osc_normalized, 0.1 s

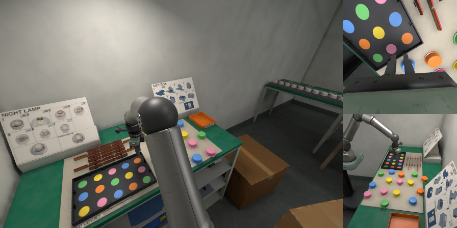R 586 -30 126, -1 0 -100, 87 -49 0, 18. Base. Camera 9 103 708, 73 -45 -52, -52 -85 0

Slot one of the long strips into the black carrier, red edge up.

[0.101, 0.105, -0.036, 0.006, 0.001, 0.088, 0.68, 0.000, 0.000, 0.000]
